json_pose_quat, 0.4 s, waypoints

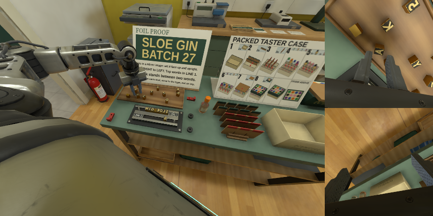R 286 -339 256, 0 0 -100, 0 100 0, 110. L 393 373 53, 0 0 -100, 85 -53 0, 25. Base. Head 31 52. Camera 104 39 452, 53 32 -79, 52 -85 0
{"right": {"position": [0.286, -0.339, 0.256], "rotation": [0.000, 0.000, -1.000, 0.000], "gripper": 0.110}, "left": {"position": [0.393, 0.373, 0.053], "rotation": [0.001, 0.874, 0.486, -0.001], "gripper": 0.025}, "base": [0.000, 0.000, 0.000], "head": [0.550, 0.907]}

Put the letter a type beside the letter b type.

{"left": {"position": [0.394, 0.374, 0.028], "rotation": [0.000, 0.879, 0.477, 0.000]}, "head": [0.549, 0.907]}
